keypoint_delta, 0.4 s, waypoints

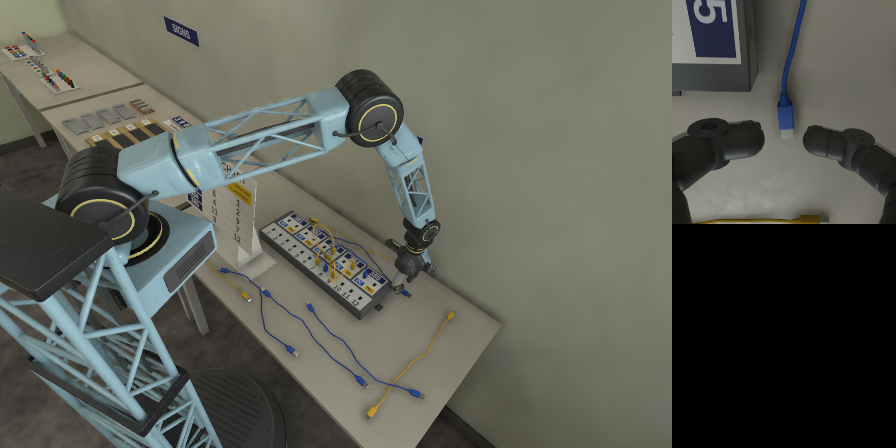R 297 1002 776, 2 100 -2, 71 0 70, 27, tips 0 -26 158, 30 122 159, 0 24 160, -30 122 159. Base. Camera 1050, 4 69 73, 100 -6 0

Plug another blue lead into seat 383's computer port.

R503528500517501487484501519t500500500i500503497m500500500r500503497 B500500500
